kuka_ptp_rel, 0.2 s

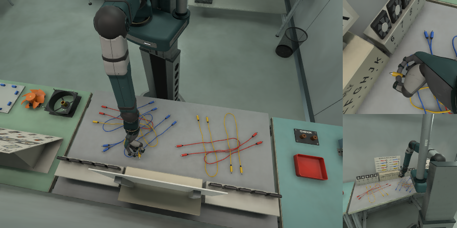R joints -26 67 97 -11 106, 579 288 65, 20 75 -63, 41 -65 -63, 1, tips 17 35 106, 23 56 108, 6 45 63. Torso joints 867. Base. Camera 683 533 943, -38 -22 -90, -48 88 -1

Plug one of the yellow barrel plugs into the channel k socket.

PTP_REL {A1 -0.14, A2 1.36, A3 -3.96, A4 5.69, A5 7.31}
GRIP(0.0)
SET_thumb({thumb_x 0.5, thumb_y 1.0, thumb_z -0.5})
SET_index({index_x 0.4, index_y -1.0, index_z -0.5})
